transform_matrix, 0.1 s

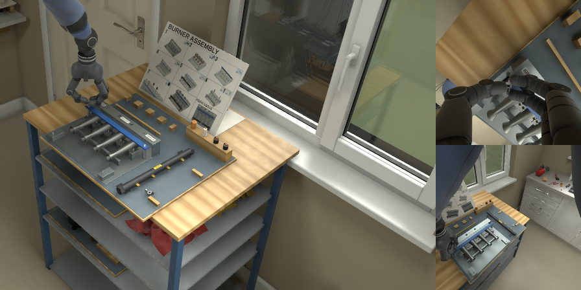R 565 -705 988, 0 0 -100, -4 -100 0, 2, tips 0 -14 158, 15 11 161, -15 11 161. Base. Camera -1074 -880 2131, 77 -15 -62, -10 -99 12
matrix: 0.999 -0.041 0.003 0.565 -0.041 -0.999 0.000 -0.705 0.003 0.000 -1.000 0.988; gripper: 0.002; thumb: 0.000 -0.014 0.158; index: 0.015 0.011 0.161; middle: -0.015 0.011 0.161
base: 0.000 0.000 0.000

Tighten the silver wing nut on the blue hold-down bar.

matrix: 0.999 -0.048 0.002 0.565 -0.048 -0.999 -0.001 -0.706 0.002 0.001 -1.000 0.986; gripper: 0.000; thumb: 0.000 -0.012 0.156; index: 0.015 0.008 0.159; middle: -0.015 0.008 0.159
